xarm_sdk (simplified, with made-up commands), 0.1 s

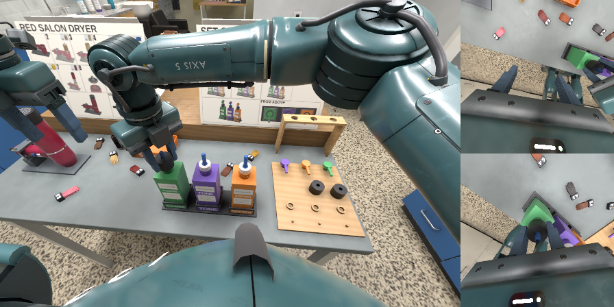R 361 181 168, 2 -1 -100, 80 -60 2, 36. L 331 351 257, 1 0 -100, 6 -100 0, 76. Base. Head 5 46. Camera 109 7 466, 69 6 -72, 9 -100 0
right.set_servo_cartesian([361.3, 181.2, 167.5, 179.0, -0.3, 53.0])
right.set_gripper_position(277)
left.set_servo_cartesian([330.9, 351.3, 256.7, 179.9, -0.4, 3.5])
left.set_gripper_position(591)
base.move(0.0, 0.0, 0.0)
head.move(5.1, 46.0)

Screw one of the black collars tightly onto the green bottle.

right.set_servo_cartesian([362.4, 180.3, 164.5, 179.0, -0.3, 38.5])
right.set_gripper_position(158)
left.set_servo_cartesian([331.2, 351.4, 256.6, 179.9, -0.3, 3.5])
base.move(-0.2, -0.2, 0.0)
